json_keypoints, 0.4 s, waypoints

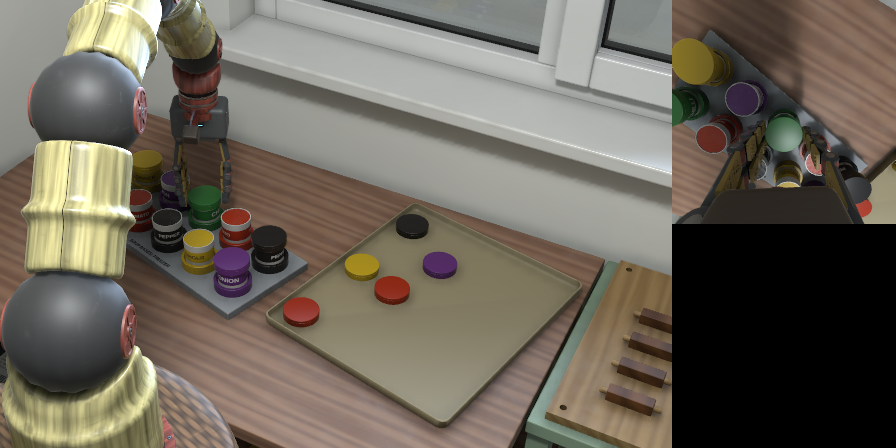R 558 470 83, 0 0 -100, 70 -71 0, 57. Base. Camera -318 -705 1117, 57 56 -60, 71 -70 2
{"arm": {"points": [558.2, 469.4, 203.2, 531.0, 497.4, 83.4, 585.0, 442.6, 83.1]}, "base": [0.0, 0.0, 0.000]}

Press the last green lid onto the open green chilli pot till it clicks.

{"arm": {"points": [556.8, 467.8, 190.3, 531.7, 491.6, 70.5, 579.4, 443.3, 70.1]}, "base": [0.0, 0.1, 0.000]}
